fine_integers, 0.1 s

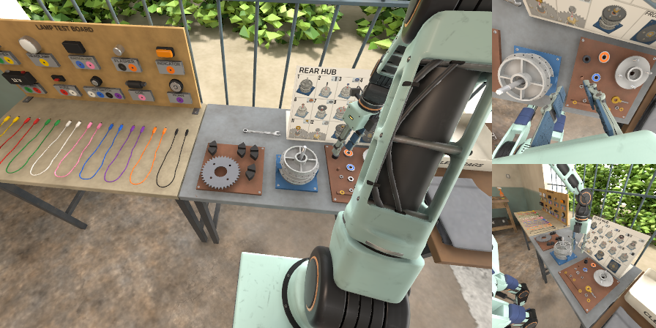R 495 -144 141, 0 1 -100, 48 -88 -1, 45. Base. Camera -8 143 710, 57 6 -82, 11 -99 0
49543,-14405,14117,-30314,-7741,11,4539,0,0,0

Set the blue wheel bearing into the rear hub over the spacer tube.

50405,-19059,9980,-30695,-6500,-47,4539,-7,12,0
